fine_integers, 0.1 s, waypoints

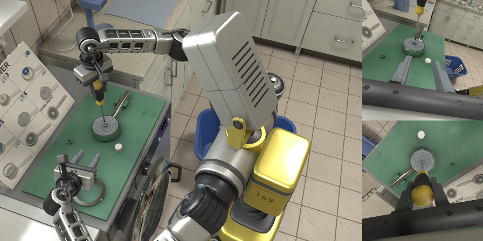R 548 -37 1080, 0 0 -100, 30 95 0, 33. L 468 145 994, 23 -91 -34, -97 -25 0, 44. Base. Camera -57 604 1996, 26 -57 -78, -89 -46 3
54803,-3734,108007,4736,31050,54,3284,46769,14541,99375,16740,-13018,11760,4358,0,0,0

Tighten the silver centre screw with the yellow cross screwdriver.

54740,-3658,107187,6621,30703,50,2302,46766,14541,99374,16740,-13018,11760,4358,-1,-2,-3
